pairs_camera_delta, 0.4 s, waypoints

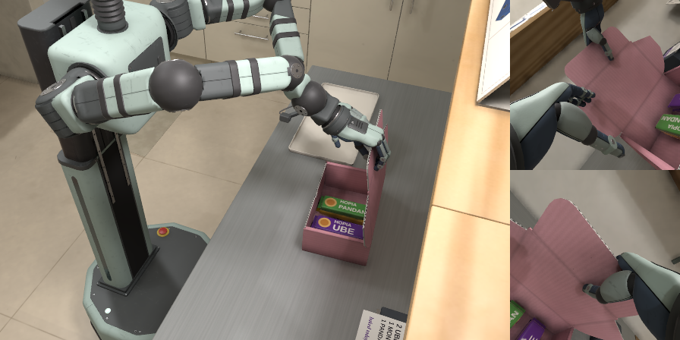R 252 -21 1073, 31 75 59, 90 -3 -44, 0, tips 13 35 104, 17 47 106, 3 48 105, -11 48 103. L 232 -73 1227, 49 86 12, -49 17 85, 81, tips 12 11 103, 18 -89 104, 3 -89 105, -11 -91 103. Base. Camera 1779, -1 -72 -69

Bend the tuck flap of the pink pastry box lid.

R: position x=+15 y=+3 z=-5 rotation rx=+1.5 ry=-4.0 rz=+4.1 grip=+1 thumb thumb_x=+0 thumb_y=+4 thumb_z=-1 index index_x=+0 index_y=-3 index_z=-1 middle middle_x=+0 middle_y=+0 middle_z=+0 ring ring_x=+0 ring_y=+0 ring_z=+0 | L: position x=-2 y=+35 z=+8 rotation rx=+0.0 ry=+0.2 rz=-0.1 thumb thumb_x=+0 thumb_y=+0 thumb_z=+0 index index_x=+0 index_y=+0 index_z=+0 middle middle_x=+0 middle_y=+0 middle_z=+0 ring ring_x=+0 ring_y=+1 ring_z=+0
